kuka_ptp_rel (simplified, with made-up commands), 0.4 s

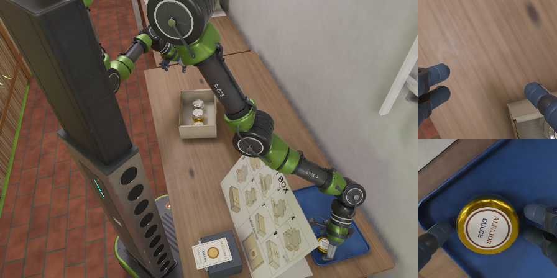R joints 66 21 45 -42 -73 -76, 204 -662 27, -2 5 -100, 91 42 0, 67, tips 0 -42 145, 12 42 147, -12 42 147. L joints 19 -9 103 37 -75 82, 485 300 164, 31 18 -93, 38 -92 -6, 69, tips 0 44 145, 12 -43 147, -12 -42 147. Torso joints 804. Base. Camera -351 -675 1052, 49 46 -74, 65 -76 -4

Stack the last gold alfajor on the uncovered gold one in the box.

R: PTP_REL {A1 -0.01, A2 0.03, A3 -0.06, A4 -0.01, A5 0.01, A6 0.03}
R: GRIP(55.2)
R: SET_thumb({thumb_x 0.0, thumb_y 9.2, thumb_z 1.0})
R: SET_index({index_x 0.0, index_y -8.3, index_z 0.0})
R: SET_middle({middle_x 0.0, middle_y -8.3, middle_z 0.0})
L: GRIP(70.1)
